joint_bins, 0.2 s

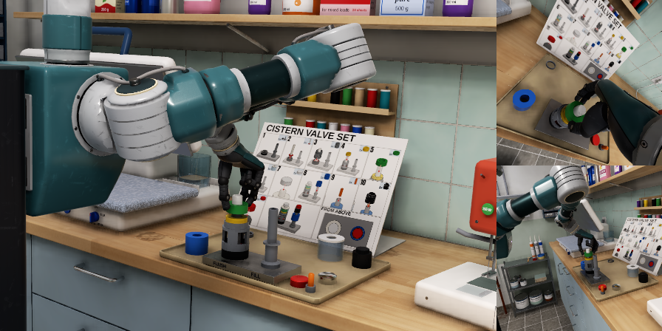R joints 110 29 -115 123 -122 74 -74, 487 -8 144, 1 0 -100, 100 -6 1, 45, tips 15 16 125, 24 75 125, 6 77 125, -10 42 56, -22 42 51. Torso joints 758. Base. Camera -618 -881 469, 78 60 -17, 61 -79 4

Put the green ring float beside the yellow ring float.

141 135 137 126 147 127 109 149 128 123 128 128 133 128 128 133 128 128 128 130 128 127 130 128 128 128 128
